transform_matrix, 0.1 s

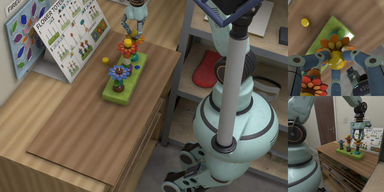R 437 -103 201, -1 0 -100, -94 -33 1, 26, tips 0 -21 146, 18 11 146, -19 11 146. Base. Camera -184 1170 1378, 26 -62 -74, -88 -47 8
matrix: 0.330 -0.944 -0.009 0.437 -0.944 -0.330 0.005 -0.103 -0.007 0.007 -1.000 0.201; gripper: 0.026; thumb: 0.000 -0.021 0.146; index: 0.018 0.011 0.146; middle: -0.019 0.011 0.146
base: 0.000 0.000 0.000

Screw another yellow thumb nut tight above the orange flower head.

matrix: -0.049 -0.999 -0.006 0.436 -0.999 0.049 0.002 -0.102 -0.002 0.006 -1.000 0.201; gripper: 0.012; thumb: 0.000 -0.017 0.144; index: 0.011 0.007 0.143; middle: -0.013 0.006 0.144
